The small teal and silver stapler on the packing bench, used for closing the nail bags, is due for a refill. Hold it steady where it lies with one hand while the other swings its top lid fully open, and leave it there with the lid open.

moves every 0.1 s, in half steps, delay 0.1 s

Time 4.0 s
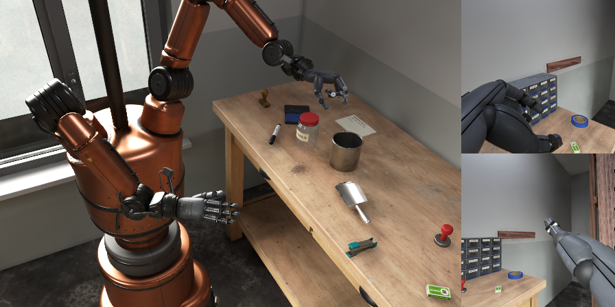C538 R495691444585542532552448432024t547587563i522618584m504629586r485621582e397628460 L564647492521561424404529496022t512485605i513437605m505463562r492466556e477594572

R545506529484500512500 L516514472531518489500
R545506529484498512500 L516516472531518489500
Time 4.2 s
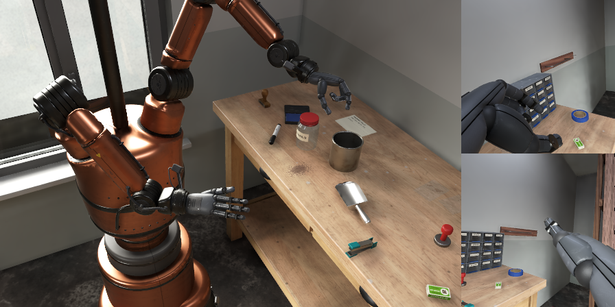C538 R500692447583548530554446436024t547587563i522618584m504629586r485621582e401627462 L566649488519569430406533507022t512485605i513437605m505463562r492466556e480595570

R545506529484498512500 L516516472531518489500
R545508529484500512500 L516516472531518489500
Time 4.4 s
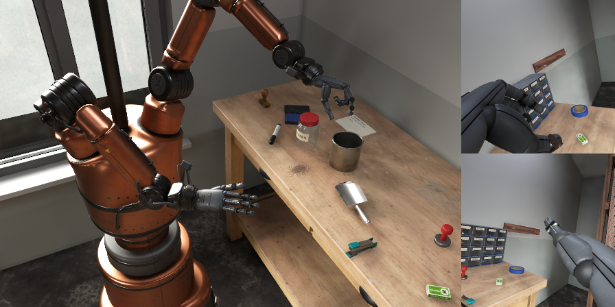C538 R505693450580553527557444440024t547587563i522618584m504629586r485621582e405626465 L568651485517576437408535517022t512485605i513437605m505463562r492466556e483596567

R545508529484500512500 L517518474531518489500
R545510529484498512500e541496534 L515518475531518489500
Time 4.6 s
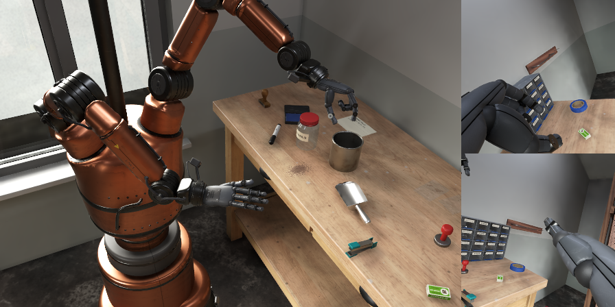C538 R510694453578558524560444443024t547587563i522618584m504629586r485621582e409626467 L570653482517582445411537528022t512485605i513437605m505463562r492466556e485597564

R545510529484498512500 L514518473531518489500
R546508531484500512500 L513518471531520489500
